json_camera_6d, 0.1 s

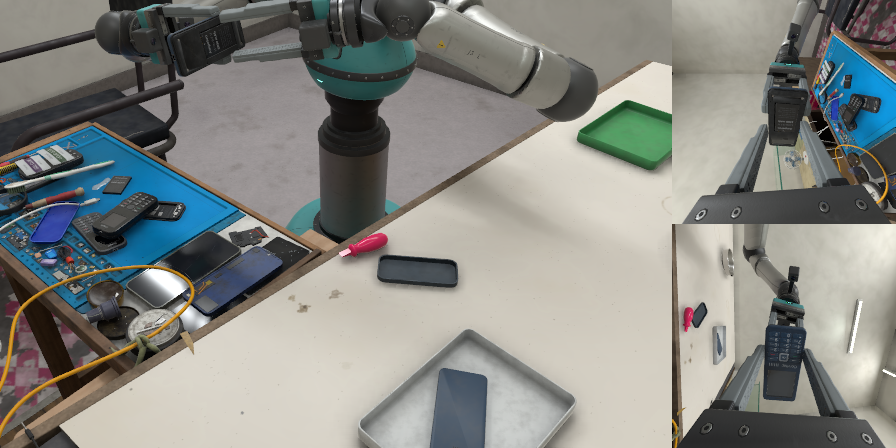R -170 -266 848, 81 19 -56, -16 -84 -52, 55. L -136 -256 818, -97 6 22, 19 73 65, 47. Camera 606, 0 -79 -61
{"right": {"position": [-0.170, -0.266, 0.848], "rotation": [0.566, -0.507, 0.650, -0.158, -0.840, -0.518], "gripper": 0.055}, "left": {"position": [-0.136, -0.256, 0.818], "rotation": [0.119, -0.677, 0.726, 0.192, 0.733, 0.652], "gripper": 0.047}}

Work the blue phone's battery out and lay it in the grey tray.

{"right": {"position": [-0.170, -0.266, 0.849], "rotation": [0.563, -0.509, 0.651, -0.179, -0.844, -0.505], "gripper": 0.045}, "left": {"position": [-0.140, -0.258, 0.819], "rotation": [0.120, -0.570, 0.813, 0.201, 0.816, 0.543], "gripper": 0.047}}
